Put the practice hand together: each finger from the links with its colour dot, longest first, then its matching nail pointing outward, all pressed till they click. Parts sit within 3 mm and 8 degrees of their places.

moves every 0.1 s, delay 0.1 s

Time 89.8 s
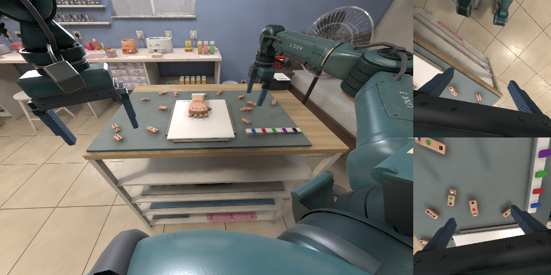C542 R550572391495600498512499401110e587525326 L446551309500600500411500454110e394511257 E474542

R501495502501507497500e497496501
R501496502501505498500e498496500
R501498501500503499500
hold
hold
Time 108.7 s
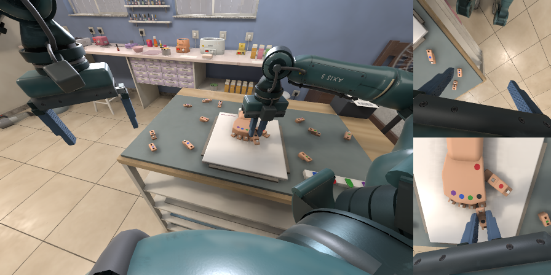C542 R541579339500600500600500505016e610532309 L446551309500600500411500454110e394511256 E474542

R501502500
R502505499
R502508499
R501508500
R501508500
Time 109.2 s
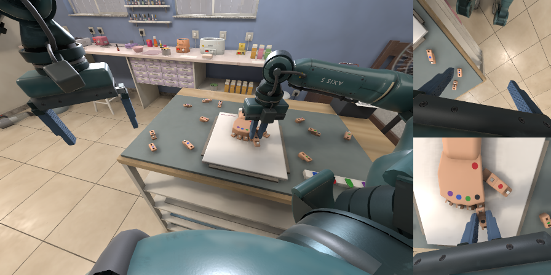C542 R541581338500600500600500506016e610533308 L446551309500600500411500454110e394511256 E474542

R500507500
R500506500
R500504501
R500503501
R500503501
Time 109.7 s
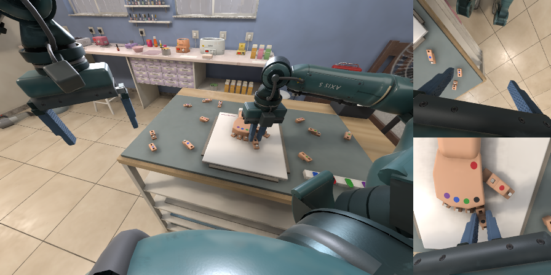C542 R541584339500600500600500506016e610534308 L446551309500600500411500454110e394511257 E474542

R500503501
R500503500
hold
hold
R500509500498500500500
R500515500497500500500
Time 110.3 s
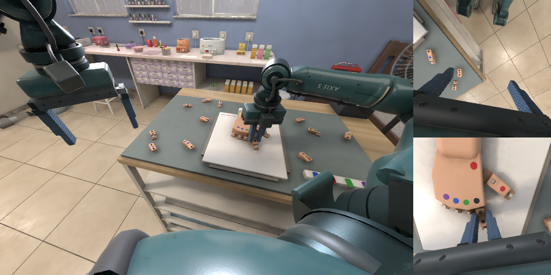C542 R541585339500600500600500506016e610534308 L446551309500600500411500454110e394511257 E474542

R500518500496500500500
R500520500
hold
hold
hold
R500517500
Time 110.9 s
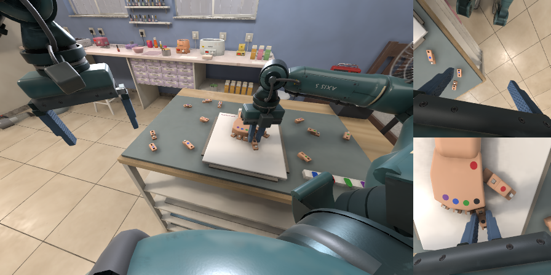C542 R541586339500600498600500505016e610534310 L446551309500600500411500454110e394511257 E474542

R500509500500500500500
R500501500502500500500
R500499500
hold
hold
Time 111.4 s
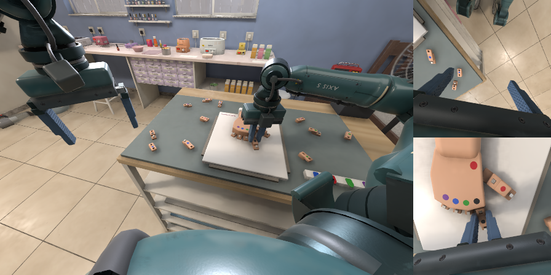C542 R541585338500600499600500505016e610534308 L446551309500600500411500454110e394510256 E474542

hold
R500499500501500500510
R500499500501500500504
R500497500
R500488500
R500477500
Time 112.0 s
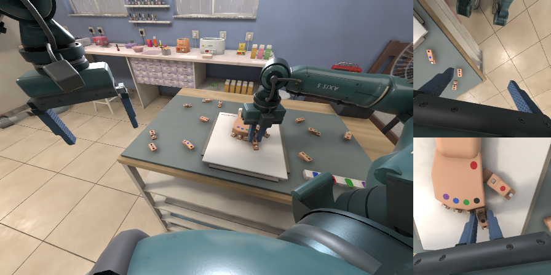C542 R541585339500600500600500505020e610534308 L446551309500600500411500454110e394510257 E474542

R500473500
R500474500500500500510
R500476500
R500480500
R500488500
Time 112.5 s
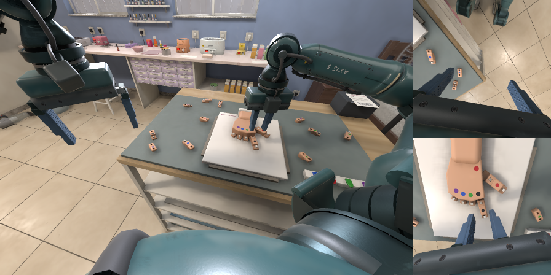C542 R541572339500600500600500505030e609532309 L446551309500600500411500454110e394511256 E474542

hold
R500500500
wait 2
B500500496
B500500488
B500500480
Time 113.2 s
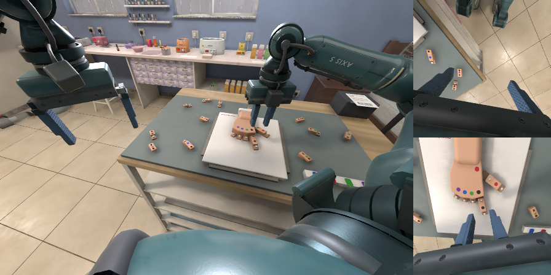C542 R541568339500600500600500505030e609531310 L446551309500600500411500454110e394511257 E474542

B500500472
B500500465
B500500457
B500500451
B500500444
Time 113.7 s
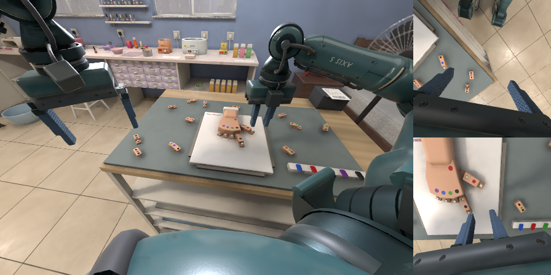C542 R541568339500600500600500505030e609531309 L446551309500600500411500454110e394511257 E474542

B500500438
B501500433
B501500429
B501500425
B500499422
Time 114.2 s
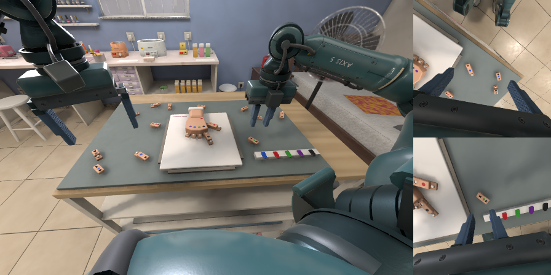C542 R541568339500600500600500505030e609531309 L446551309500600499411500454110e394511256 E474542

B500499420
B500500418
B501500417
B501500417
B501500419
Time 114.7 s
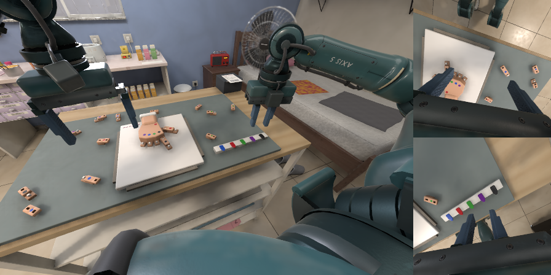C542 R541568339500600500600500505030e609531309 L446551309500600499411500454110e394511257 E474542

B500500420
B500499424
B500499427
B501500431
B501500435
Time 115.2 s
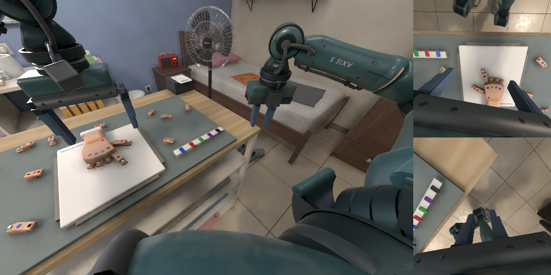C542 R541568339500600500600500505030e609531309 L446551309500600499411500454110e394511256 E474542

B500500442
B500500448
B500500454
B500500461
B500500468
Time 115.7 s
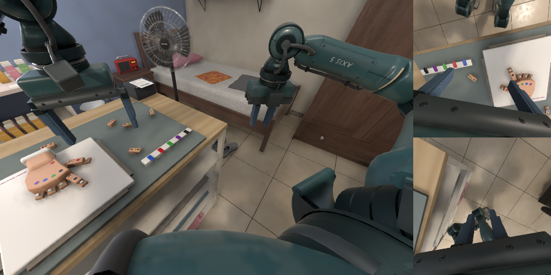C542 R541568339500600500600500505030e609531309 L446551309500600500411500454110e394511257 E474542

B501500476
B501500484
B500500493
hold
hold
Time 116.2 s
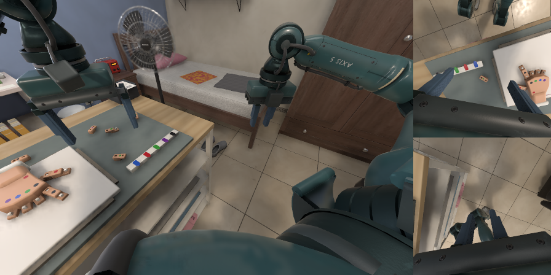C542 R541568339500600500600500505030e609531309 L446551309500600500411500454110e394510256 E474542

hold
hold
hold
E510499
E533495
E565491
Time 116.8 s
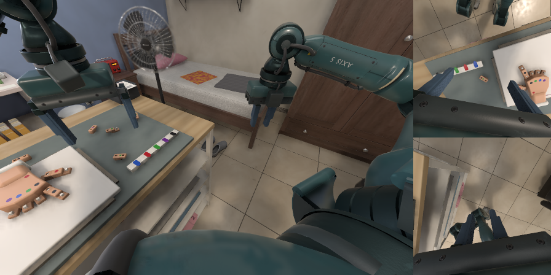C542 R542568338500600500600500504030e609531309 L446551309500600500411500455110e395511257 E474542

E598486
E625482
E641480
E646479
E639480
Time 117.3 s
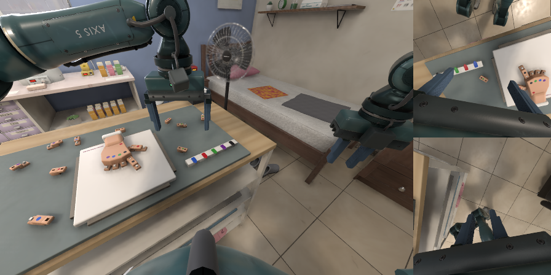C538 R591570303500600500589500455030e635532244 L493553325500600499400500505110e422512305 E504538

E620483
E592487
E556492
hold
hold
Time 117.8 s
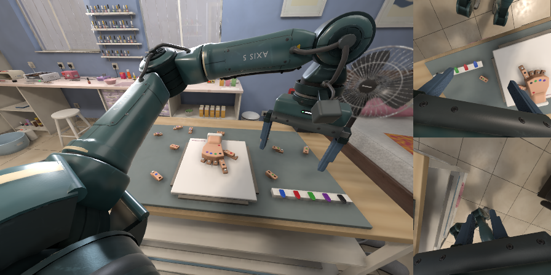C533 R618572238500600500547500412030e620534165 L550555312500600500421500561110e481514336 E538533

hold
hold
hold
hold
L490502513500494500460
L480505527500488500460
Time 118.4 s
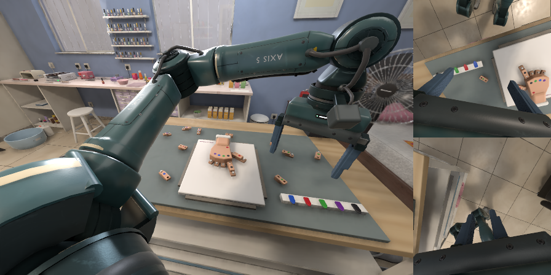C533 R618572234500600500544500410030e618534160 L553555310500600500423500563110e484514336 E540533

L472507539500482500460
L468508545500477500500
L465509548500472500460
L464509548500469500460e458508505
L465509548500468500460e461506502
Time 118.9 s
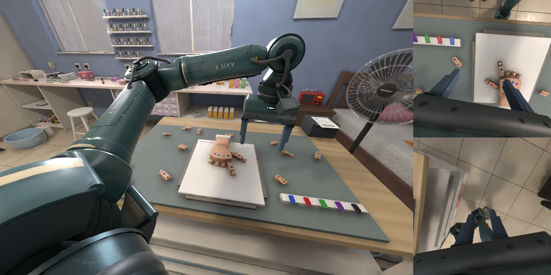C533 R618572234500600500544500410030e618534160 L536559333500600499403500526083e465519342 E540533

L465508548500467500460
L465509548500465500460
L465509548500464501468
L465509548500464501500
L465508548501463500500
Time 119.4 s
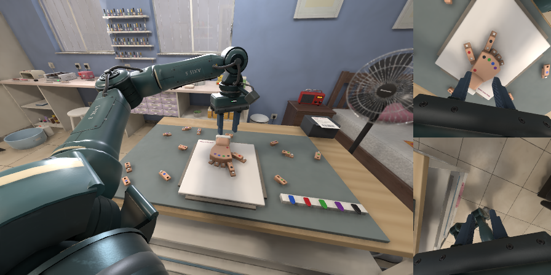C533 R618572234500600500544500410030e618534160 L516564359500600499408500462038e446524342 E540533

L465508549501463500500e482504496
L466509548500464500500
L466508549500465500500
L465509549501467500500
L465509548501468500500
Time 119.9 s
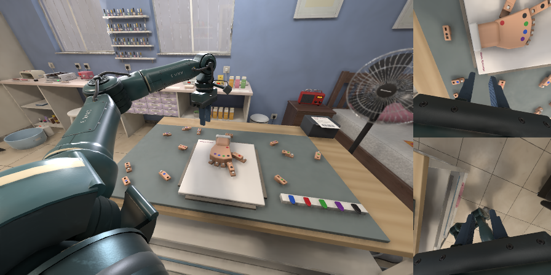C533 R618572234500600500544500410030e618534160 L497569386501600499453499412029e438528341 E540533

L466510548501470500500
L469513546500474500500
L472516541500478501500
L481521528501483501500
L491523515501489500500
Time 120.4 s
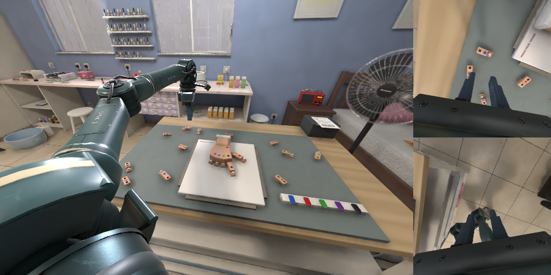C533 R618572234500600500544500410030e618534160 L479576409500600499502499400029e444530343 E540533

L497515506501495500500
hold
hold
hold
L498509504
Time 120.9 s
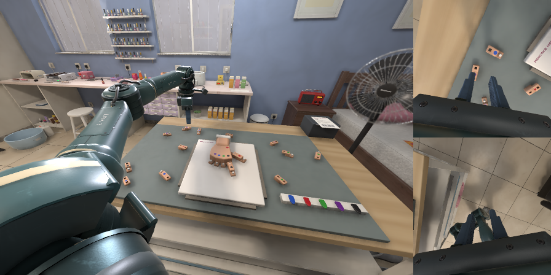C533 R618572234500600500544500410030e618534160 L477581411500600500509500400029e445533344 E540533

L495517508
L494520510
L496517508
L498516504500499500500
L499514501
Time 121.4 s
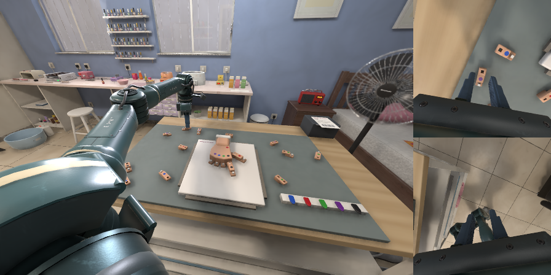C533 R618572234500600500544500410030e618534160 L475590415500600500509500400029e449536345 E540533

L500509501
hold
L500500500
hold
L500500500500500500471
hold
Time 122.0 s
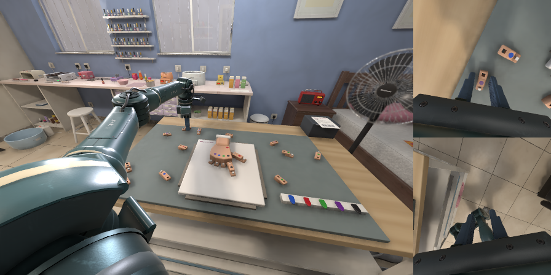C533 R618572234500600500544500410030e618534160 L475593415500600500510500400029e449538345 E540533

hold
hold
hold
hold
L500498500
L500490500
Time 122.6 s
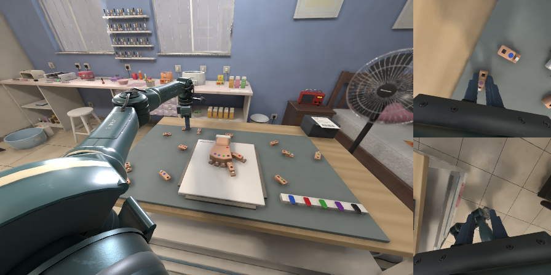C533 R618572234500600500544500410030e618534160 L475593415500600500510500400015e449538345 E540533

L500480499
L502472494500497500500
L504469488500494500500
L508474475500490500500e474485492
L513480462500487500500e465490489
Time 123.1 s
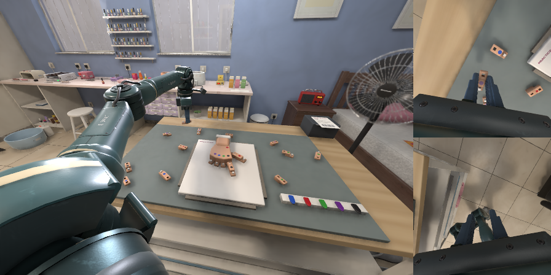C533 R618572234500600500544500410030e618534160 L476580412500600500516500401015e446533344 E540533

L516488451499485500500e465497489
L519495446499483499500
L520500443499481499500
L520501443499480500500
L521501442499480500500
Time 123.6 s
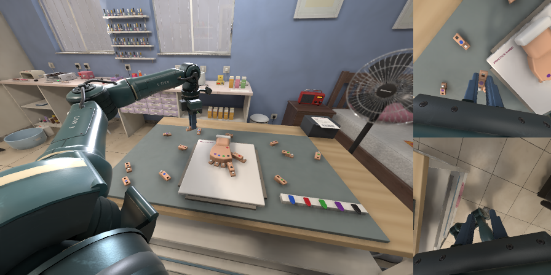C533 R618572234500600500544500410030e618534160 L486576384500600501546501411015e429532338 E540533

L521501443499480500500
L520501444499481499500
L520501445499483499500e500495499
L517503452499486500500
L513507463499490500500
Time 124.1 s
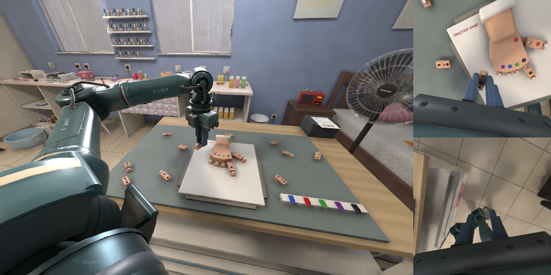C533 R618572234500600500544500410030e618534160 L497576355500600501573501431015e425532336 E540533

L509512476499493500500
L505515487499496499500
L502512495499498499500
L501505499500499500500
hold
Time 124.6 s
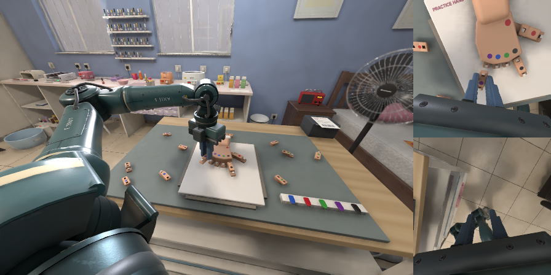C533 R618572234500600500544500410030e618534160 L500582345500600500579500439015e426532337 E540533

hold
L504504501500498500500
L507509501500497500500
L506510501
L502509500
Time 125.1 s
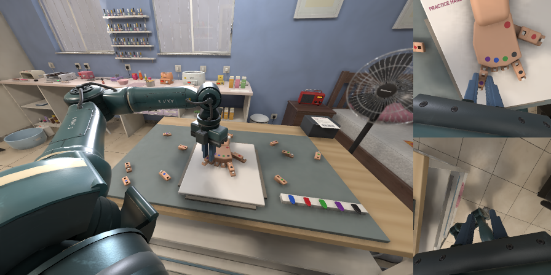C533 R618572234500600500544500410030e618534160 L502584346500600500581500441015e428532338 E540533

L500508500
L500507500
L500506500
L500504500
L500502501
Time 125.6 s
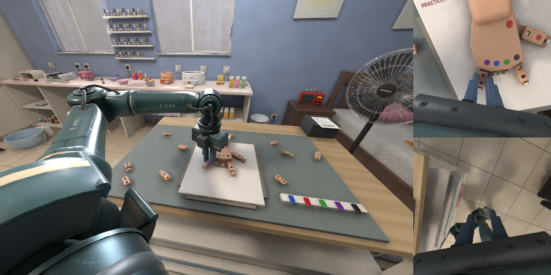C533 R618572234500600500544500410030e618534160 L503588346500600501581500441015e428533338 E540533

L501503501
L501504500
L500503500
hold
hold
L500509500498500501500
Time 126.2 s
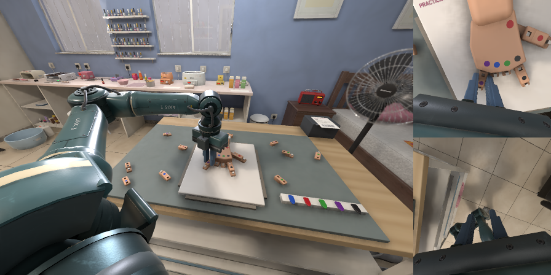C533 R618572234500600500544500410030e618534160 L503589346500600501581500441015e428534338 E540533

L500515500497500501500
L500518500497500502500
L500519500
L500520500
hold
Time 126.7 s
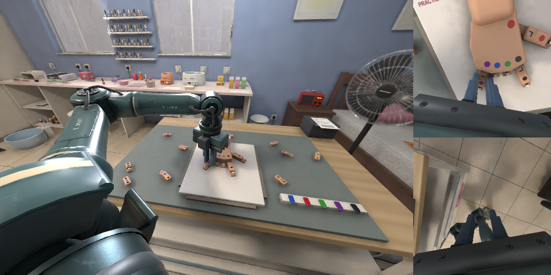C533 R618573234500600500544500410030e618535161 L503590347499600499581501441015e430534339 E540533

hold
L500518500
L500510500499500500500
L500502500501500498500
L500500500
hold
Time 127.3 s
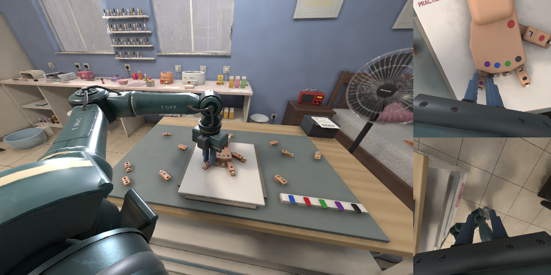C533 R618572234500600500544500410030e618534160 L503589346499600500581500441015e429534338 E540533

hold
hold
L500500500501500499510
L500500500501500500504
L500498500
L501488500
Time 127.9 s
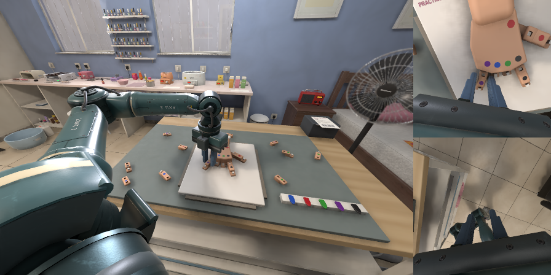C533 R618572234500600500544500410030e618534160 L503589346500600500581500441024e428534338 E540533

L499478502500498499500e499492498
L490479510500488499500e492494495
L479486520500476500510e484500492
L472493528499465500500e482505491
L469498533499458500500e480507490
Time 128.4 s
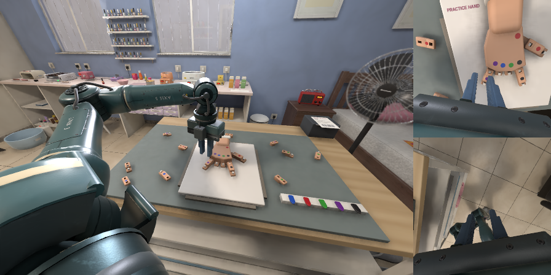C533 R618572234500600500544500410030e618534160 L498581350500600500590500457021e425532336 E540533

L469500532500456500500e484505491
L470501530501456500500
L472500529501456500500
L473500528500456500500
L474500527500456500500
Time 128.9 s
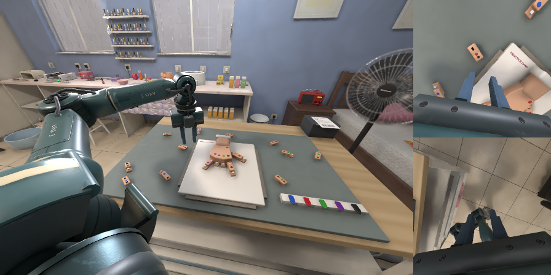C533 R618572234500600500544500410030e618534160 L482580367500600500593499536029e416535331 E540533

L474500527500456500500
L474500527500456500500
L473500528500456500500
L472500528500456500500
L471501529500456500500
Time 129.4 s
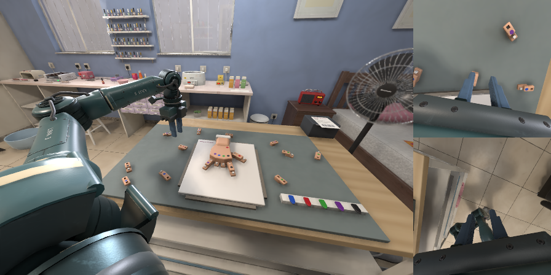C533 R618572234500600500544500410030e618534160 L467580382500600500536500593029e414537330 E540533

L470504532500456500500
L470508532500458500500e506496503
L478516523500466500500
L487520514501475500500
L494515507501487501500
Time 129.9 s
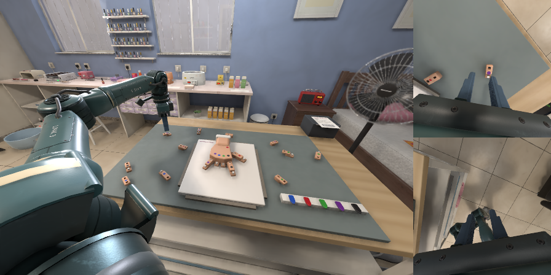C533 R618572234500600500544500410030e618534160 L452584397501600499460501592029e416536331 E540533

hold
L500500500500500500500
hold
L500501500
L499503501500501500500
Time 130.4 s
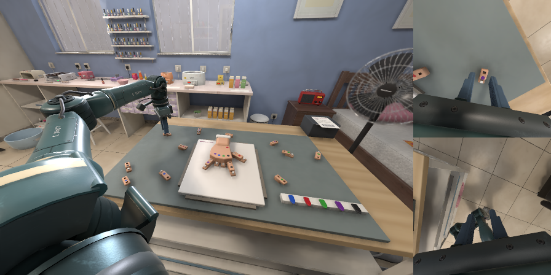C533 R618572234500600500544500410030e618534160 L450588399500600500449500586029e417537332 E540533

L498506501500502500500
L499511501
L500514500
L500509500
hold
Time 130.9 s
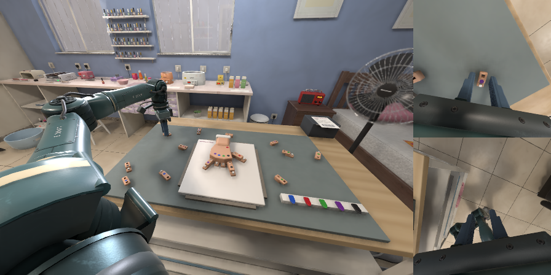C533 R618572234500600500544500410030e618534160 L450592399500600500451500587029e417538332 E540533

hold
L500500500
L500500500500500500471
hold
hold
hold
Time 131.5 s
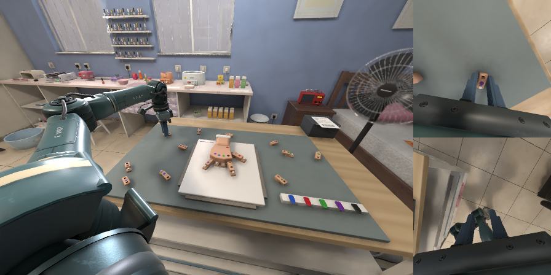C533 R618572234500600500544500410030e618534160 L450593399500600500451500587016e417538332 E540533

hold
hold
L500498500
L500490500
L500481499500501500500
L504473495500510500500
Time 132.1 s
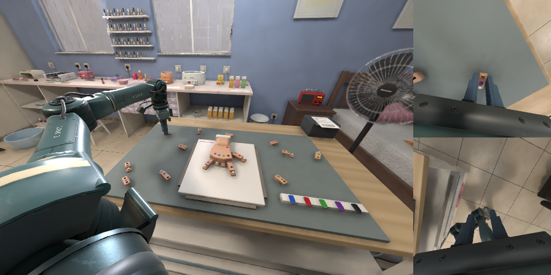C533 R618572234500600500544500410030e618534160 L450590399500600500451500587015e417538332 E540533

L509470489500521500500
L518475477500532500500
L526484468500539500500
L528493465500542500500
L528498465500543500500
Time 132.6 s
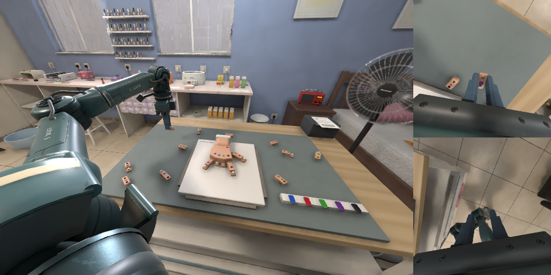C533 R618572234500600500544500410030e618534160 L459578388500600500502500600015e414537330 E540533

L526500467500542500500
L525500469499542501500
L524501470499542501500e501497500
L525501469500543500500e502496501
L525500469500543499500e502496501
